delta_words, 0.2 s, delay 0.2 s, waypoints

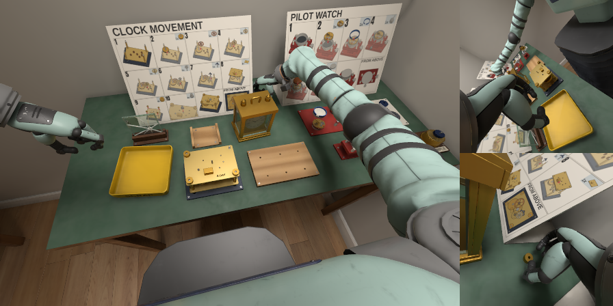R 128 513 562, -8 99 -11, -81 0 58, 15, tips 14 20 90, 14 59 92, 6 36 62. L -279 321 196, 0 100 0, -98 0 -20, 13, tips 14 -22 91, 14 -57 92, 6 -36 62. Base. Head -12 53. Camera 533, 2 86 52, 100 -2 0

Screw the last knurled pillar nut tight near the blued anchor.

R left 2 down 19 near 2 tipaway 1 open 1t500500500i500500500m500500500 L near 1 open 1t501500500i500500500m500500499 B500500500
